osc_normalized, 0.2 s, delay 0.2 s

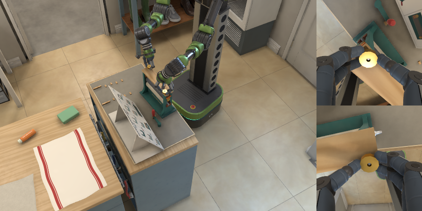R 629 121 1106, -1 -1 -100, -25 -97 2, 20, tips 0 -20 144, 12 16 146, -12 17 146. L 706 342 1106, -1 1 -100, 59 -81 -2, 20, tips 0 19 143, 12 -16 145, -12 -18 146. Base. Camera 1569 1249 2571, -41 -46 -79, -73 68 -2

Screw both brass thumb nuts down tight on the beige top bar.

[-0.001, -0.002, -0.005, 0.004, 0.007, 0.316, 0.63, 0.000, -0.032, 0.006, 0.000, 0.024, 0.006, 0.000, 0.030, 0.008, 0.004, 0.000, 0.000, -0.007, -0.002, 0.320, 0.63, 0.000, 0.040, 0.008, 0.000, -0.033, 0.007, 0.000, -0.034, 0.007, 0.000, 0.000, 0.000]
